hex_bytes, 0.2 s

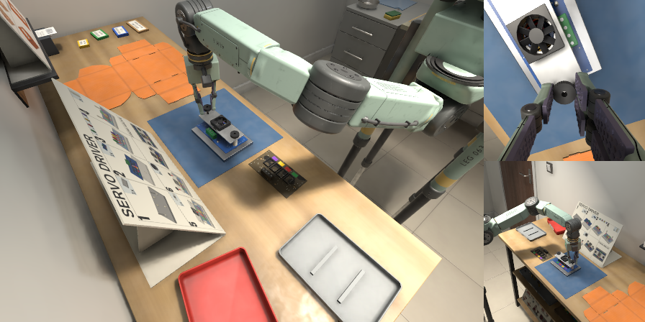R -102 470 593, 0 100 0, -97 0 -26, 24. Base. Camera 564, 1 78 62, 100 -1 0

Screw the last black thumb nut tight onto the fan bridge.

7FD7FD8037FF8007F8D6C800800800
